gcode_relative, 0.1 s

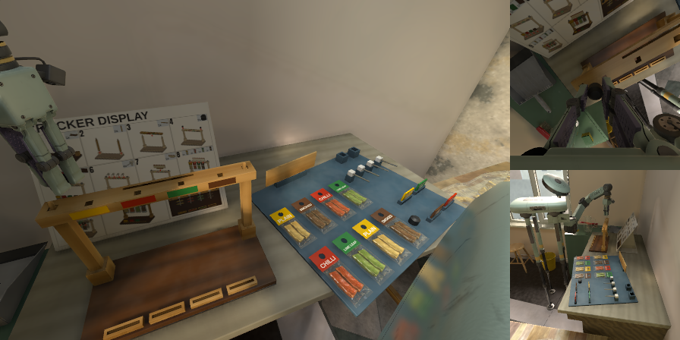R 616 6 295, 0 -1 -100, -77 -64 0, 23. Base. Head -40 36. Camera 223 -56 494, 62 -52 -59, -64 -76 0

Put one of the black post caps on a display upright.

G91 G1 X3.2 Y7.3 Z-1.7 A0.0 B0.0 C0.0 S12.0
